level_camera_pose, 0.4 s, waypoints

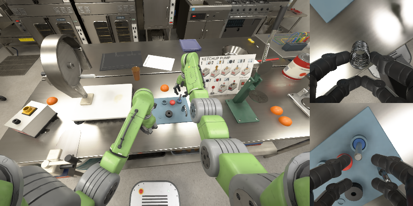R 184 635 568, 0 100 0, 87 0 -49, 26, tips 18 -21 147, 18 21 147, -18 22 147, -18 -21 147. L -44 620 293, 0 100 0, 84 0 -55, 21, tips 19 16 146, 18 -21 146, -18 -5 145, -18 6 145. Base. Head 0 53. Camera 770, 0 80 60, 100 0 0
R546659392500600500587500451026t500500500i500500500m500500500r500500500 L489655323500600500584500445021t500500500i500500500m500500500r500500500 B500500500 E500500

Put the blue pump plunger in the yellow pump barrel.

R545665392500600500587500451026i500501500m500499500 L489655323500600500584500445007t500489495i500517494m500513494r500486493
